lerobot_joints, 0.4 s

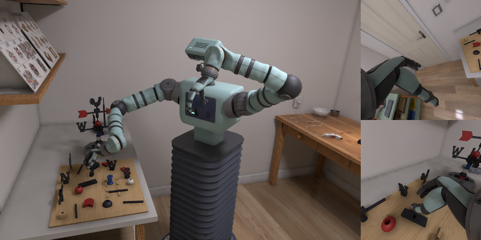R joints 60 49 -71 90 75 -129 -141, 559 -325 115, 59 -17 -79, -27 -96 0, 26, tips 13 20 104, 18 59 105, 4 58 105. L joints 117 81 -68 116 130 -109 98, 421 201 502, 0 0 -100, -100 0 0, 81, tips 13 10 103, 18 -89 104, 3 -90 105. Torso joints 298. Base. Camera 1245 753 807, -75 -57 -34, -61 79 4
{"right_j1.pos": 60.2, "right_j2.pos": 48.7, "right_j3.pos": -70.9, "right_j4.pos": 89.6, "right_j5.pos": 74.6, "right_j6.pos": -129.0, "right_j7.pos": -141.0, "right_grip.pos": 32, "right_thumb_x.pos": 13.3, "right_thumb_y.pos": 20.4, "right_thumb_z.pos": 104.1, "right_index_x.pos": 17.9, "right_index_y.pos": 59.1, "right_index_z.pos": 105.2, "right_middle_x.pos": 3.8, "right_middle_y.pos": 58.5, "right_middle_z.pos": 105.3, "left_j1.pos": 116.7, "left_j2.pos": 81.0, "left_j3.pos": -68.4, "left_j4.pos": 116.1, "left_j5.pos": 130.4, "left_j6.pos": -109.1, "left_j7.pos": 98.1, "left_grip.pos": 100, "left_thumb_x.pos": 12.7, "left_thumb_y.pos": 10.3, "left_thumb_z.pos": 103.3, "left_index_x.pos": 17.8, "left_index_y.pos": -89.0, "left_index_z.pos": 104.3, "left_middle_x.pos": 3.4, "left_middle_y.pos": -89.5, "left_middle_z.pos": 105.2, "t1.pos": 298.2, "forward.pos": 0.0, "left.pos": 0.0, "turn_left.pos": 0.0}

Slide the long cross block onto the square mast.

{"right_j1.pos": 58.0, "right_j2.pos": 44.8, "right_j3.pos": -73.4, "right_j4.pos": 83.4, "right_j5.pos": 67.5, "right_j6.pos": -121.5, "right_j7.pos": -143.5, "right_grip.pos": 32, "right_thumb_x.pos": 12.7, "right_thumb_y.pos": 19.5, "right_thumb_z.pos": 104.8, "right_index_x.pos": 17.9, "right_index_y.pos": 59.5, "right_index_z.pos": 105.0, "right_middle_x.pos": 3.8, "right_middle_y.pos": 58.6, "right_middle_z.pos": 105.3, "left_j1.pos": 116.7, "left_j2.pos": 81.0, "left_j3.pos": -68.4, "left_j4.pos": 116.1, "left_j5.pos": 130.4, "left_j6.pos": -109.1, "left_j7.pos": 98.1, "left_grip.pos": 100, "left_thumb_x.pos": 12.7, "left_thumb_y.pos": 10.3, "left_thumb_z.pos": 103.3, "left_index_x.pos": 17.8, "left_index_y.pos": -89.0, "left_index_z.pos": 104.3, "left_middle_x.pos": 3.4, "left_middle_y.pos": -89.5, "left_middle_z.pos": 105.2, "t1.pos": 298.2, "forward.pos": 0.0, "left.pos": 0.0, "turn_left.pos": 0.0}
